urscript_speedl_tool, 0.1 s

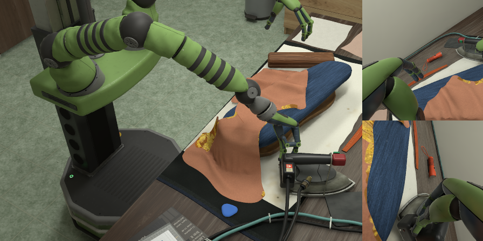R 256 1110 1081, 8 87 -48, 97 4 23, 7, tips 17 23 147, 15 56 144, 6 34 77. L 295 880 1447, 0 100 0, -82 0 57, 118, tips 15 27 141, 23 -110 144, 6 -110 144. Camera 1199, -5 66 75, 100 7 0

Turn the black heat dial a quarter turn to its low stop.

speedl(in_tool([0.000, -0.001, 0.000, 0.00, 0.00, 0.00]), a=5) # right
rq_move(236) # right
set_thumb([0.000, -0.011, 0.000]) # right
set_index([0.000, 0.000, 0.000]) # right
set_middle([-0.002, -0.009, 0.010]) # right
speedl(in_tool([0.001, 0.000, 0.000, 0.00, 0.00, 0.00]), a=5) # left
rq_move(0) # left
set_thumb([0.000, 0.000, 0.000]) # left
set_index([0.000, 0.000, 0.000]) # left
set_middle([0.000, 0.000, 0.000]) # left
